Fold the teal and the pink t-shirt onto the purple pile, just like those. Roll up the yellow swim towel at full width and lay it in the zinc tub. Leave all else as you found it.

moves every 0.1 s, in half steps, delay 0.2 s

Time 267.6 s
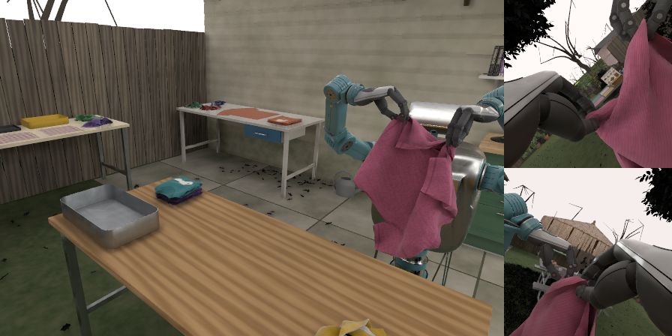C521 R609544476555570455528433431000t516541623i521556624m504557624e590581556 L634555451453582467567557547000t515459622i521444625m504445624e715585457

hold
hold
hold
hold
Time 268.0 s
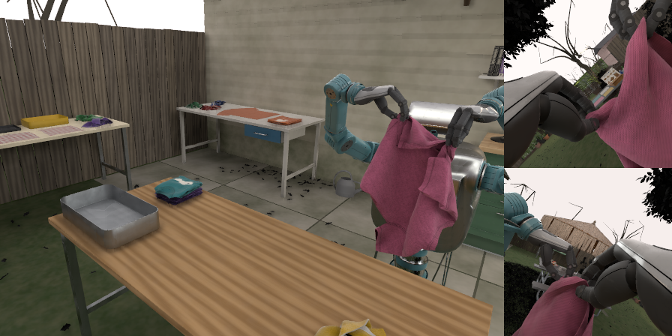C521 R609544476555570454528433431000t516541623i521556624m504557624e590581556 L634555451453582467567557547000t515459622i521444625m504445624e715585457

hold
hold
hold
hold
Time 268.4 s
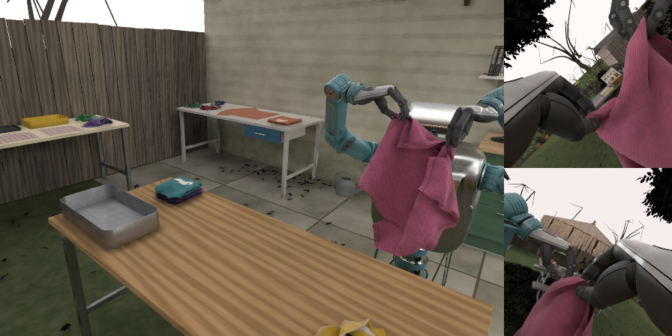C521 R609544476555570454528433431000t516541623i521556624m504557624e590581556 L634555451453582467567557547000t515459622i521444625m504445624e715585457

hold
hold
hold
hold
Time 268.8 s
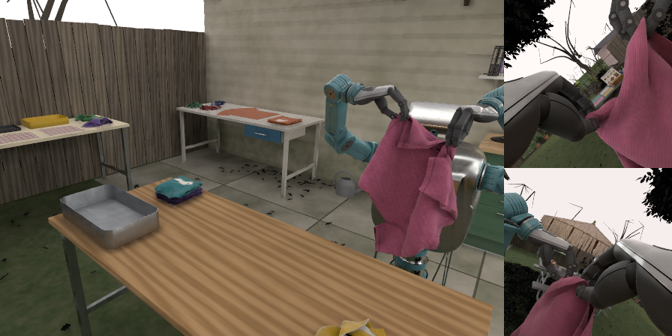C521 R609544476555570454528433431000t516541623i521556624m504557624e590581556 L633555451453582467567557547000t515459622i521444625m504445624e715585457

hold
hold
hold
hold
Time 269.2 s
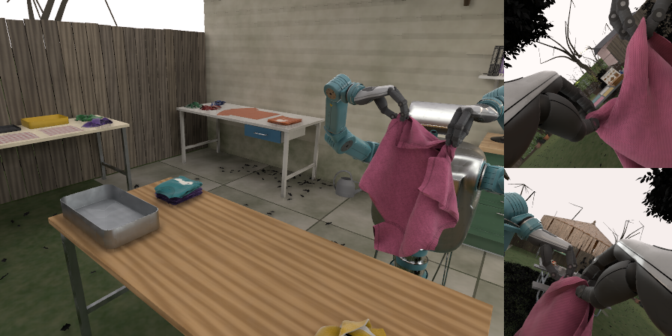C521 R609544476555570454528433431000t516541623i521556624m504557624e590581556 L633555451453582467567557547000t515459622i521444625m504445624e715585457

hold
hold
hold
hold
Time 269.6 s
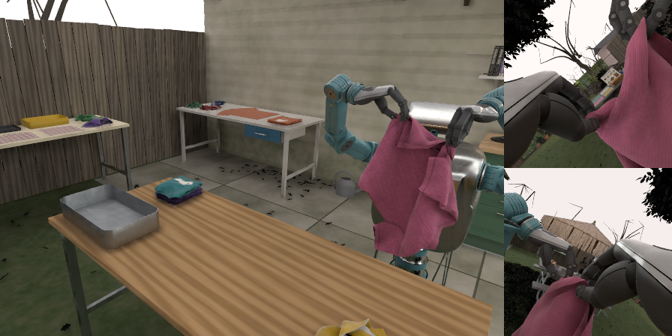C521 R609544476555570454528433431000t516541623i521556624m504557624e590581556 L633555451453582467567557547000t515459622i521444625m504445624e715585457

hold
hold
hold
hold
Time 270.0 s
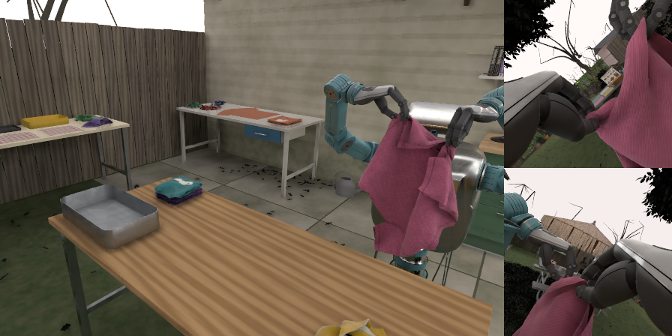C521 R609544476555570454528433431000t516541623i521556624m504557624e590581556 L633555451453582467567557547000t515459622i521444625m504445624e715585457

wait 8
Lt501493498
Lt501495499i499506498m500501500
Lt500502501i500500499m500497501
L502498501t500507501i500497500m500495501
Lt500507502
L502498501t500509501i500493501m500494500
L501498502t500504501i500496501m500498501
L505498504t500506500i500494500m500495500
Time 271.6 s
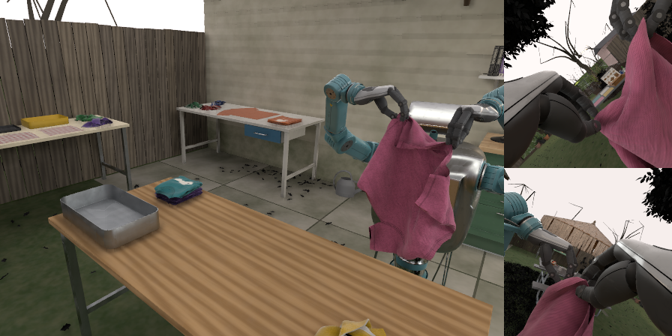C521 R609544476555570454528433431000t516541623i521556624m504556624e590581556 L634554451453582467567557547011t515466624i521440625m504439625e715585457

L510498503502502501500t500502500i500499500m500499500
L525498501507506504500t500506500i500494500m500494500
L542498500515510506500t500502500i500499500m500498500
L550498500521514508500t500507500i500494500m500493500
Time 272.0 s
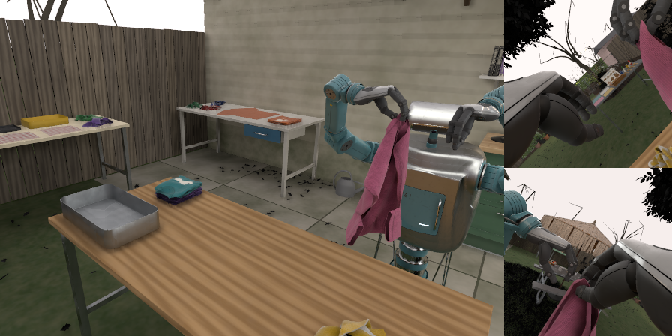C521 R609544476555570454528433431000t516541623i521556624m504556624e590581556 L635554452453582468567557547019t515470624i521436625m504436625e717585456

L549498504524518509500t500501500i500499500m500499500
L538504505526518510500t500506500i500494500m500495500
L530510505526516510500t500501500i500498500m500499500
L525520505527516508500t500505500i500495500m500495500
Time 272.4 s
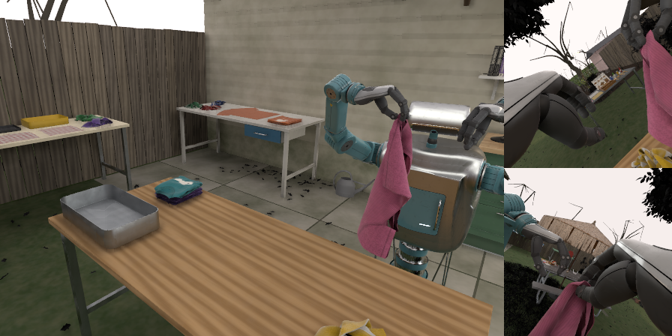C521 R609544476555570454528433431000t516541623i521556624m504556624e590581556 L645554453444582486569554548029t515475624i521432625m504431625e724590454

L523528507529518509500t501502500i500499500m500499500
L521536506531518509500t501504500i500497500m500497500
L520542504533516508500t500502500i500499500
L518546503536516506500t500503500i500497500m500497500
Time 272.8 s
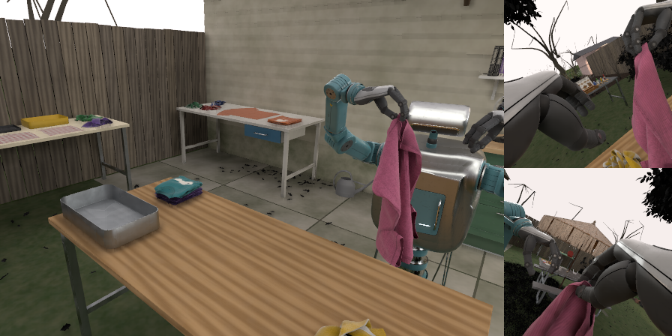C521 R609544476555570454528433431000t516541623i521556624m504556624e590581556 L650558455439578510571549550036t515479624i521427625m504428625e728599451

L514550502536516506500i500499500
L512550503535516508500t500502500i500498500m500498500
L508552502536514506500
L506550502536512506500t500501500m500499500
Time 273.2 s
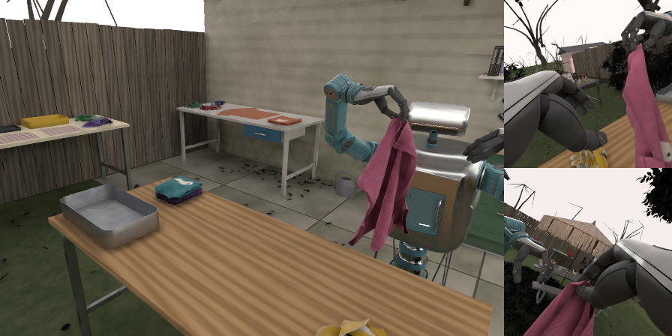C521 R609544476555570454528433431000t516541623i521556624m504556624e590581556 L653568457437569536575540553042t515482624i521425625m504425625e733613451

L501550502534512506500t500501500i500499500m500499500
L497552503534510504500t500501500i500499500
L493556504535510502500t500501500i500499500m500499500e516556515
L489558509535508502500t500501500
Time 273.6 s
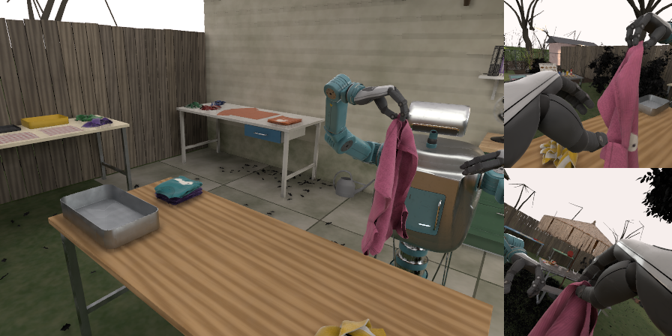C521 R609544476555570454528433431000t516541623i521556624m504556624e590581556 L654578458439554558578530555044t515483624i521424625m504423625e736626453

L488560511535506502500
L488556511533506501500
L487550509529504502500t500501500i500499500
L489538507521502500500
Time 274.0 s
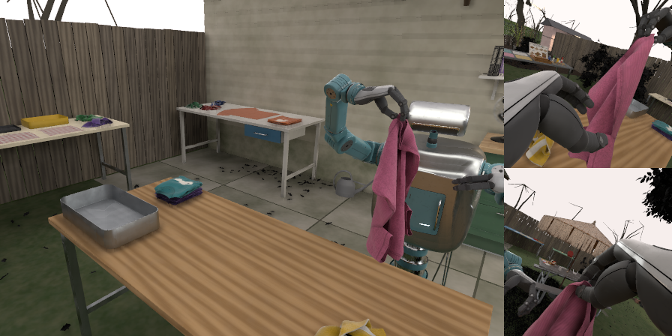C521 R609544476555570454528433431000t516541623i521556624m504556624e590581556 L652589461441536573581517557046t515483624i521423625m504423625e739638457

L494526507515502500500
L497514503
L498506501502500501500
hold
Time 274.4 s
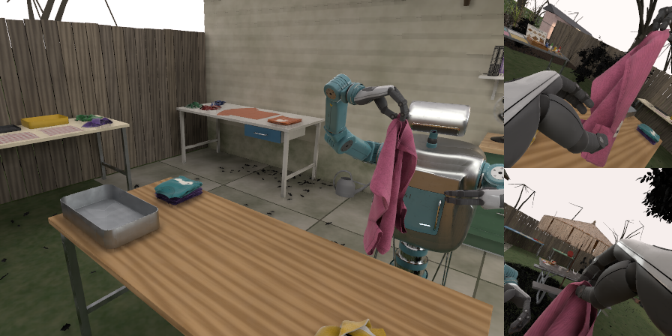C521 R609544476555570454528433431000t516541623i521556624m504556624e590581556 L651596462443525578582509557047t515484624i521422625m504423625e740644460

hold
hold
hold
hold
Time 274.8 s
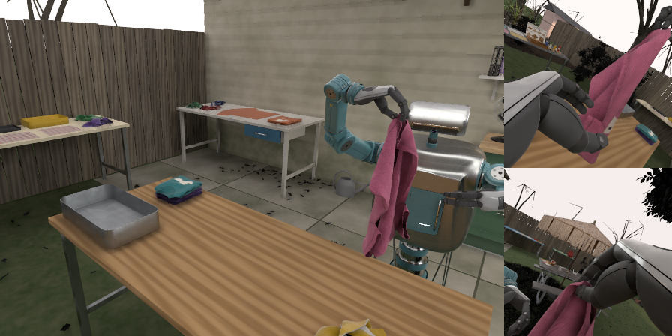C521 R609544476555570454528433431000t516541623i521556624m504556624e590581556 L650597462442524578581509557047t515484624i521422625m504423625e740644460

hold
hold
hold
hold
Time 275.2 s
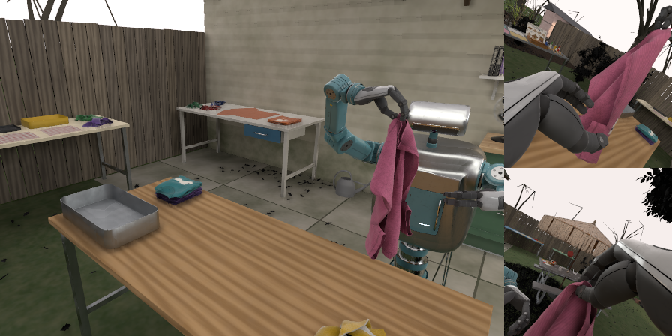C521 R609544476555570454528433431000t516541623i521556624m504556624e590581556 L650597462442524578581509557047t515484624i521422625m504423625e740644460

hold
hold
hold
hold
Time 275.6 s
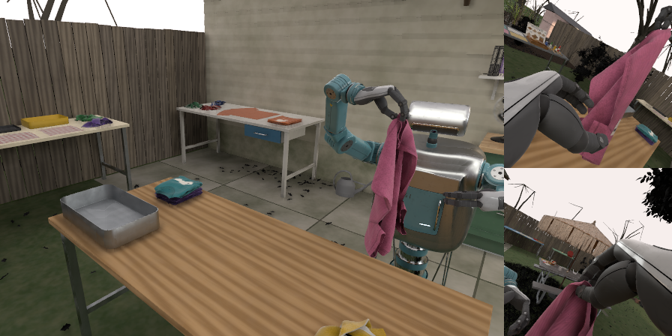C521 R609544476555570454528433431000t516541623i521556624m504556624e590581556 L650596462442524578581509557047t515484624i521422625m504423625e740644460

hold
hold
hold
hold
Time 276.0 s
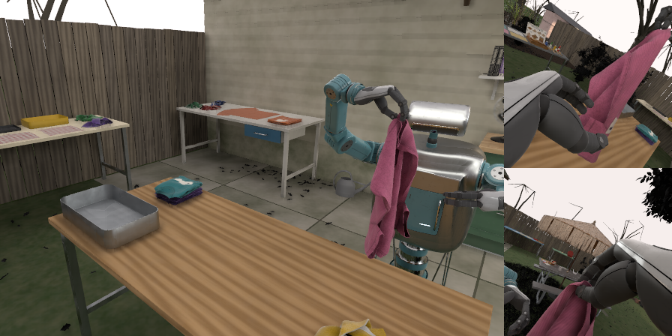C521 R609544476555570454528433431000t516541623i521556624m504556624e590581556 L650596462442524578581509557047t515484624i521422625m504423625e740644460

hold
hold
hold
hold
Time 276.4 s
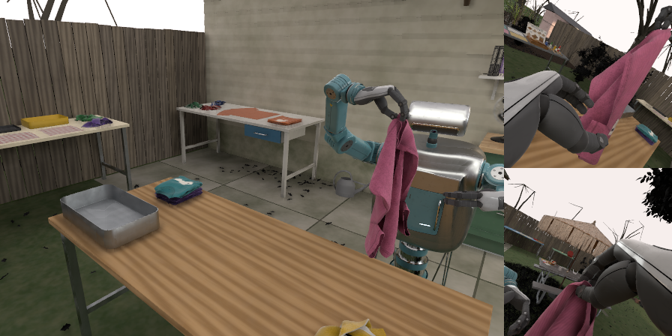C521 R609544476555570454528433431000t516541623i521556624m504556624e590581556 L650596462442524578581509557047t515484624i521422625m504423625e740644460

hold
hold
hold
hold
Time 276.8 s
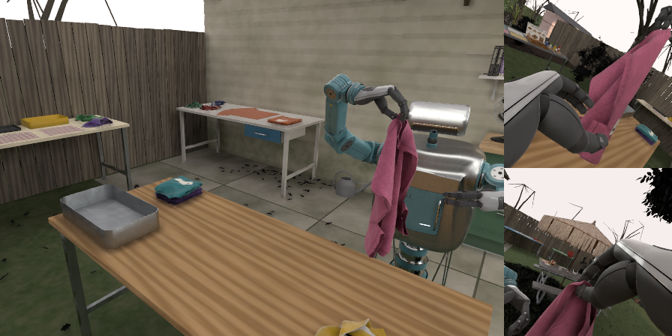C521 R609544476555570454528433431000t516541623i521556624m504556624e590581556 L650596462442524578581509557047t515484624i521422625m504423625e740644460

hold
hold
hold
hold
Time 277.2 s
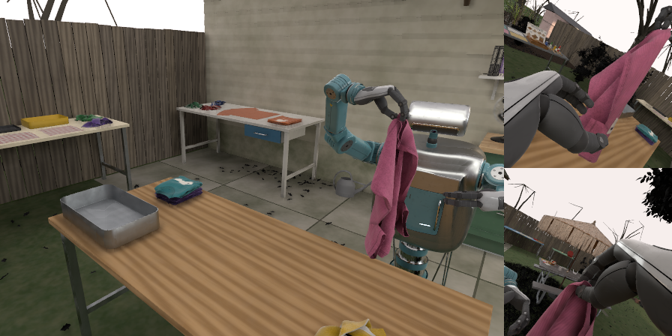C521 R609544476555570454528433431000t516541623i521556624m504556624e590581556 L650596462442524578581509557047t515484624i521422625m504423625e740644460

hold
hold
hold
hold
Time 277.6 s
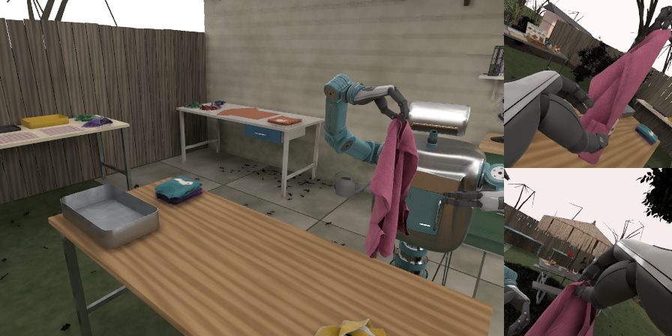C521 R609544476555570454528433431000t516541623i521556624m504556624e590581556 L650596462442524578581509557047t515484624i521422625m504423625e740644460

hold
hold
hold
hold
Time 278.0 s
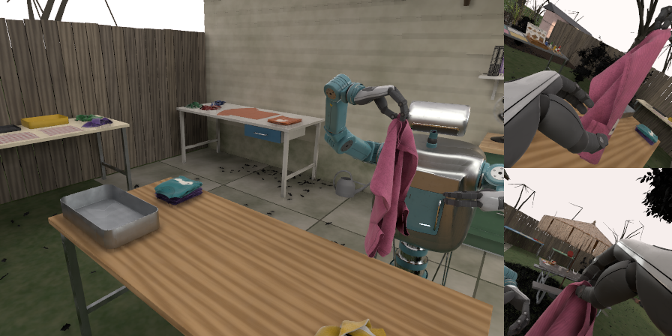C521 R609544476555570454528433431000t516541623i521556624m504556624e590581556 L650596462442524578581509557047t515484624i521422625m504423625e740644460

hold
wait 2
R498500501500504500500 L498500501
R495500503500508500500 L495502503502498501500
R493500504500514500500 L492504506502496501500
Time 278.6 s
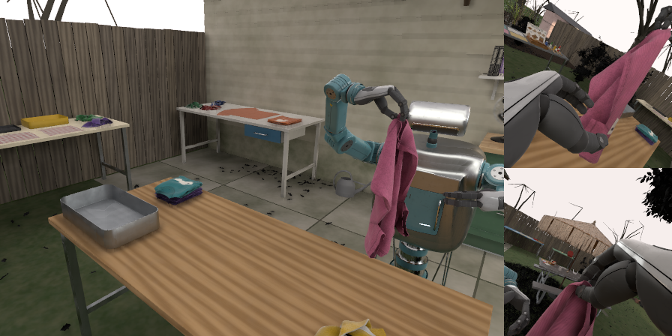C521 R609544476555570454528433431000t516541623i521556624m504556624e590581556 L650597462442524578581509557047t515484624i521422625m504423625e740644460

R492500506500518500500 L489506507502494499500
R489500507500522500500e471514527 L489506509502492499500
R488502507500526500500 L486506511504492501500
R487502509500526500500 L486508512504492501500
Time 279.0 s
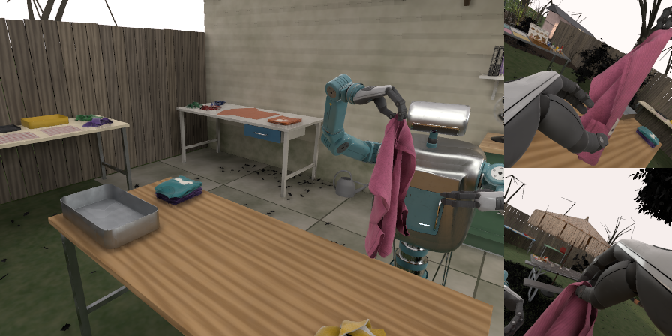C521 R607544476550570448520433428000t516541623i521556624m504556624e585584560 L648597463440523576579508560047t515484624i521422625m504423625e740645461

R487500509500526500500 L485508510504492501500
R488500507500526500500 L485508508502492501500
R488500507498526499500 L486508511502494501500
R488500507500526500500 L486508511504494501500
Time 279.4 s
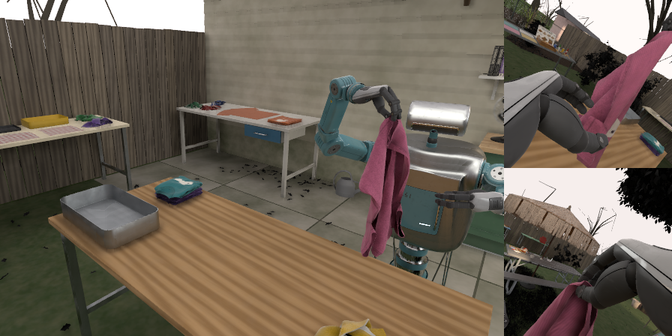C521 R604544478539570440506433426000t516541623i521556624m504556624e580586566 L645599465435521573576507565047t515484624i521422625m504423625e740647462

R488500507500526500500 L486508511504492501500t500499500i500501500
R488500507500526500500 L486508511504492501500
R488500507500526500500 L486506511504492501500
R488500507500526500500 L485508510502492501500
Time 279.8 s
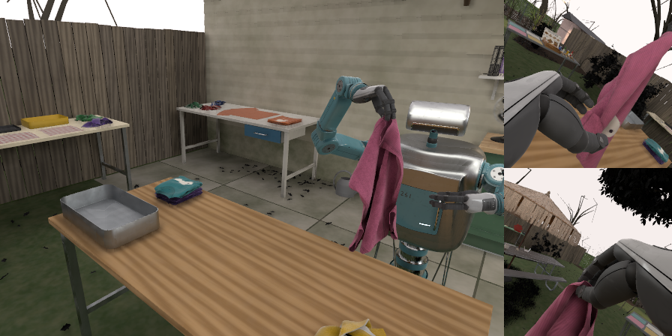C521 R601544479527570433491433426000t516541623i521556624m504556624e578586570 L642600467431519570572506569046t515484624i521423625m504423625e740649463

R488500507500526500500 L485508510502492501500
R488500507500526500500 L486508511504492501500
R489500507500526500500 L486506511504492501500
R489500507500526500500 L486506511504492501500
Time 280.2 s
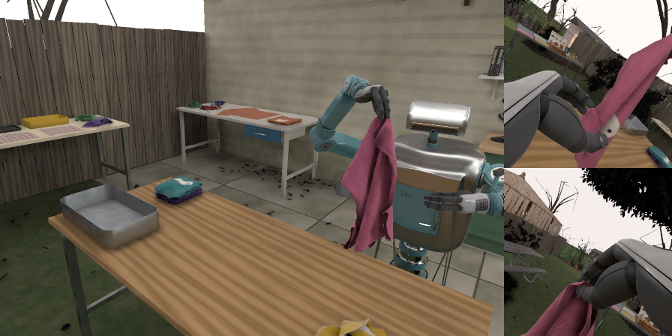C521 R598544480513570429477433430000t516541623i521556624m504556624e577584573 L639602470427517566568505573046t515483624i521423625m504423625e739651464

R488502505500526500500 L485508510502494501500
R488500505500526500500e503482509 L485508510502494501500
R488500505502526501500 L486508511504492501500
R488500507502526501500 L486508512504492501500
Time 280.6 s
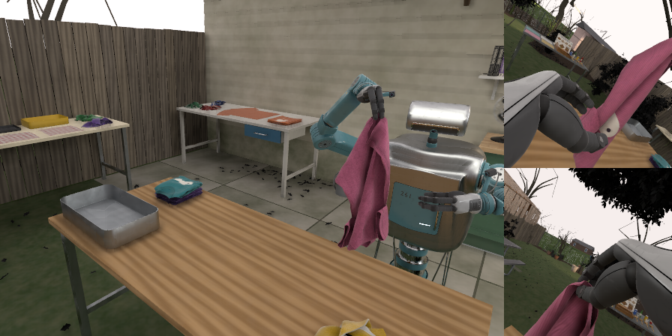C521 R595545481500569428464433435000t516541623i521556624m504556624e577581574 L635603472424515563564504577046t515483624i521423625m504423625e736653465

R488500505500526500500 L486508511504492501500m500501500
R488500505500526500500 L487506509502492501500
R488500505500526500500 L486506511501492502500
R488502505500526500500 L485508510503492503500
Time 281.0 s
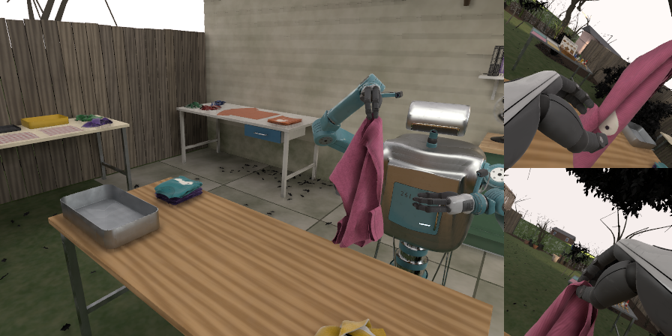C521 R591545483486570430452433443000t516541623i521556624m504556624e579578574 L632605474420513559559502580045t515483624i521423625m504423625e733655467

R488500505500526500500 L485508510504492501500
R488500505500526500500 L486508511502492501500
R488500505500526500500 L486506511502492501500i500501500
R491502503502524501500 L486506511504494501500
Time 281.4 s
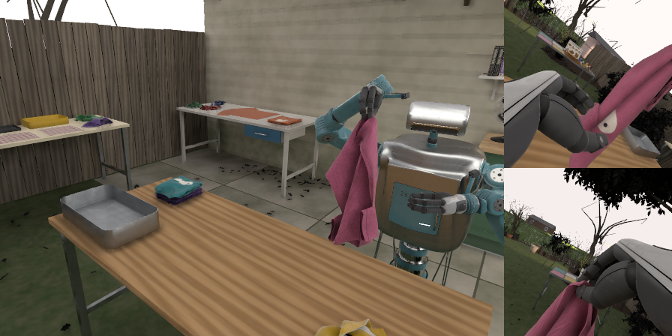C521 R588545484473570433442433453000t515541622i521556624m504556624e582575572 L629606476417511554554501584045t515483624i521423625m504424625e729659470

R491502502502520501500 L489506509501494502500
R493500502500514500500 L492504506501496502500
R495498503500510500500 L494502505
R498500501499506502500 L498502501
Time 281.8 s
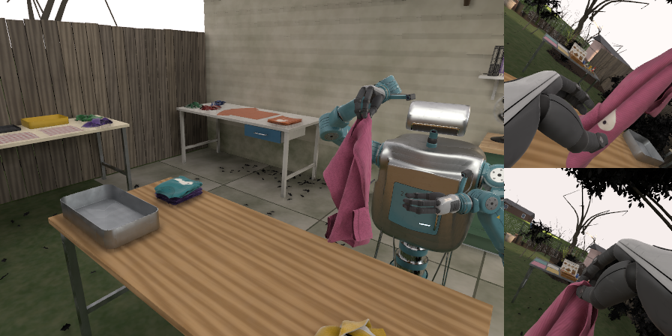C521 R586545485463570439436433463000t515541622i521556624m504556624e584572570 L627608478414509550550501586045t515483624i521424625m504424625e726661472

L500502500500498500500
R500500500500500500500
R500500500
hold
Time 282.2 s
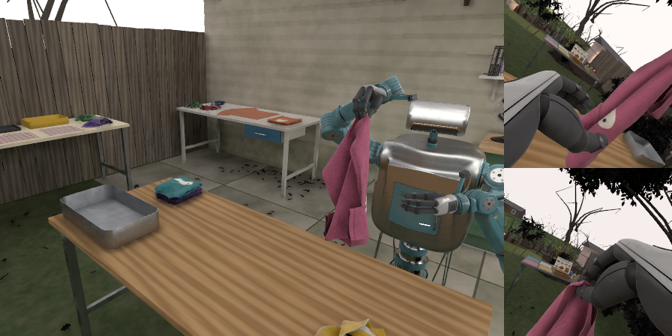C521 R585545485460569440435433465000t515541622i521556624m504556624e585572570 L626608478413509549550500587045t515483624i521424625m504424625e726662473

hold
hold
hold
R502500499
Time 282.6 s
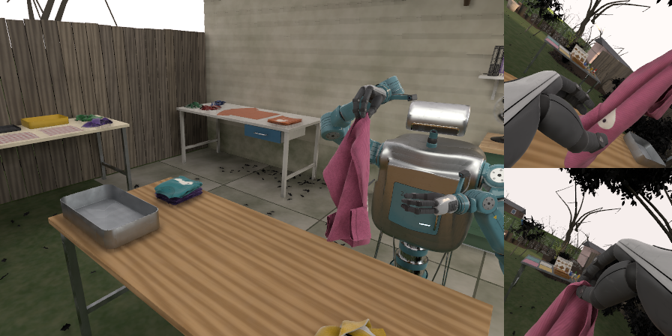C521 R585545485461570440435433465000t515541622i521556624m504556624e585572570 L626608478413509549550500587045t515483624i521424625m504424625e726662473

hold
R500500500
hold
hold
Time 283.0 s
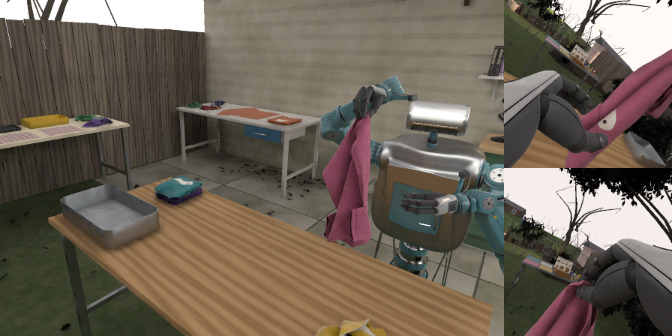C521 R585545485461570440435433465000t515541622i521556624m504556624e585572570 L626608478413509549550500587045t515483624i521424625m504424625e726662473

hold
hold
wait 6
L494498505502498501500t500499500
L489496509501494502500i500501500
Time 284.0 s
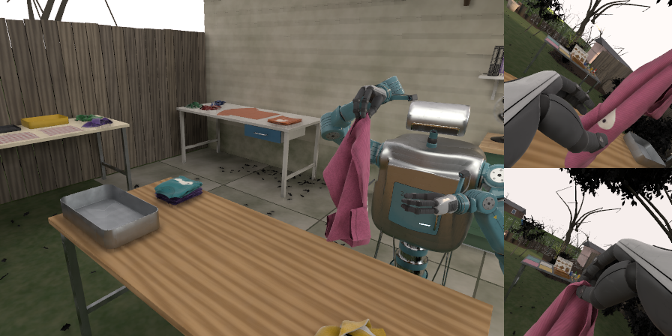C521 R585545485461570440435433465000t515541622i521556624m504556624e585572570 L626608478413509549550500587045t515483624i521424625m504424625e726662473

L483494516503488505500m500501500
L477492522503484505500
L471490527504480507500t500499500m500501500
L469490528503480509500e440518541
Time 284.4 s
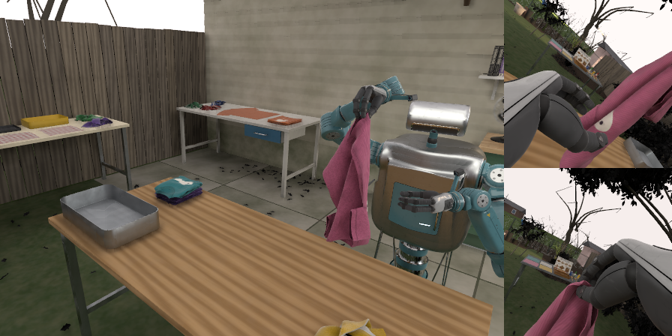C521 R585545485461570440435433465000t515541622i521556624m504556624e585572570 L622606481409505541541500591043t515483624i521425625m504424625e719664477

L469490528503478509500t500495500i500503500m500501500e449510533
L471488529503478509500t500498500i500501500e453500526
L470488531503478509500t500496500i500503500m500502500e454496522
L468490530502478509500t500501500i499500500e454494520
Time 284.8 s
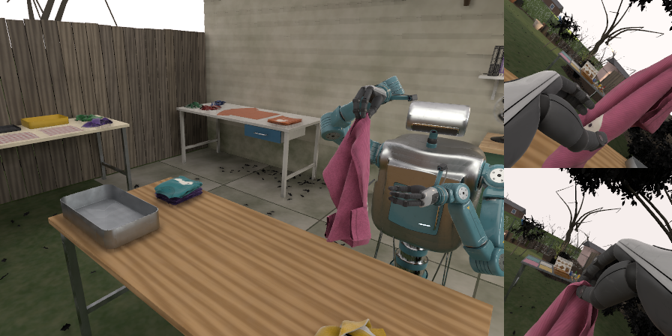C521 R585545485461570440435433465000t515541622i521556624m504556624e585572570 L616604486404498528528500596039t515480624i521427625m504425625e707666484

L467490528501478511500t500501500i500499500m500501500e454490520
L469488528501480511500t500501500i500499500e455486518
L472490525502482509500e459482511
L475492522500484506500e465480504
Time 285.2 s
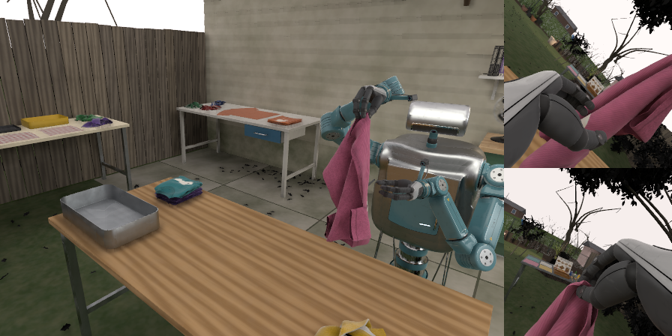C521 R585545485461570440435433465000t515541622i521556624m504556624e585572570 L608601493401490511512500599039t515480625i521426625m504427625e697664488

L483494516500488506500e473486507
L488494511501492504500e480494511
L494498507
hold
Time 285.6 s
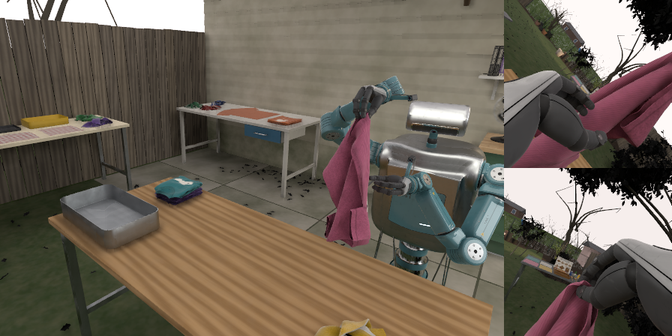C521 R585545485461570440435433465000t515541622i521556624m504556624e585572570 L605600495401486504504500600039t515480625i521426625m504427625e691661490

hold
hold
hold
L498500501494496500500i500501500
L495500503489492501500
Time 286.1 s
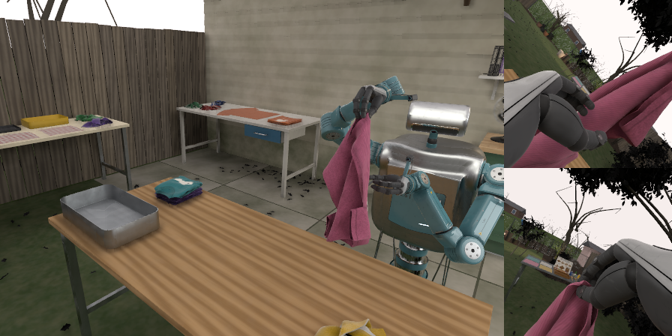C521 R585545485461570440435433465000t515541622i521556624m504556624e585572570 L605600496401486503503500600039t515480625i521426625m504427625e691661491

L493498504483488501500e496484486
L490496505477486501500t500499500e493474473
L488496505473482500500m500501500e492476479
L486498506471480500500i500501500e488484492
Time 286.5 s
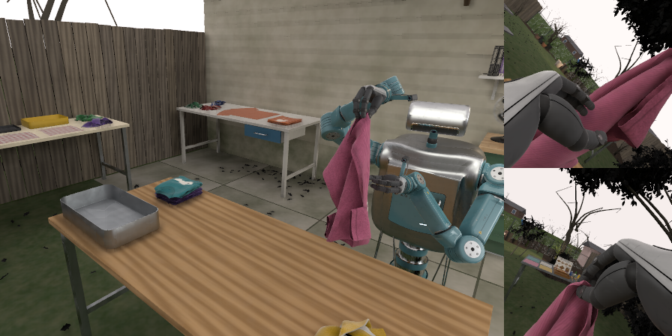C521 R585545485461570440435433465000t515541622i521556624m504556624e585572570 L603599496401485497495512599038t515480625i521427625m504427625e690659488

L485498508470480502500e488488499
L485500508470480502500e488488497
L486498506470480502500e487476488
L486498506468480501500t500499500e485466481
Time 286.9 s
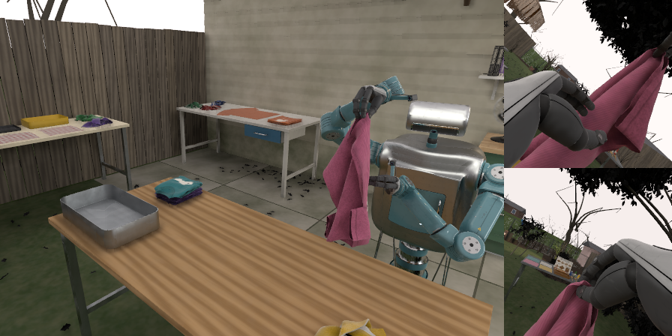C521 R585545485461570440435433465000t515541622i521556624m504556624e585572570 L600599497403483486481533593037t515479625i521428625m504427625e687655487

L486498506468480501500m500501500e484468485
L483498508470480502500i500501500m500501500e483468489
L483498508470480502500e481462488
L486498506470480502500t500499500e479456486
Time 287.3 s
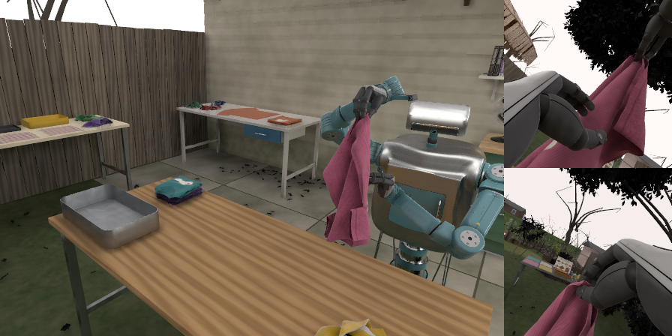C521 R585545485461570440435433465000t515541622i521556624m504556624e585572570 L597598498406477476467552579035t515479625i521428625m504428625e684649484

L486498506471480500500e479454487
L484498506471480500500e479456492
L484498506468480501500e482468499
L486500506468480501500t500499500e484480506
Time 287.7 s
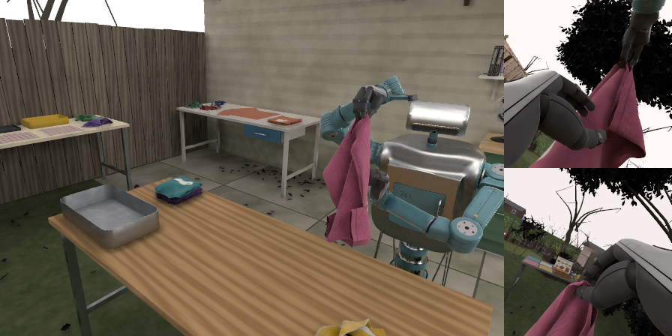C521 R585545485461570440435433465000t515541622i521556624m504556624e585572570 L594598499410470468456567560034t515478625i521429625m504428625e679639482

L486500506470480502500m500501500e485484508
L484500506471480500500m499500500
L484498506471480500500m500501500
L484500506470480502500t500499500
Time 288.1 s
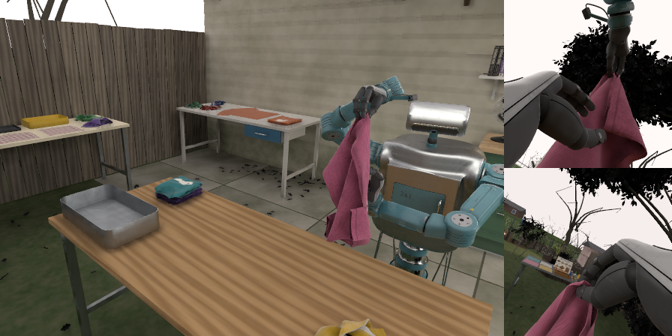C521 R585545485461570440435433465000t515541622i521556624m504556624e585572570 L591597500416461463448578536033t515477625i521429625m504429625e676635483

L484500504470480502500i500501500e490498514
L486498504470482502500e494504513
L487500502473482500500e497508512
L489500503477484499500e495502511
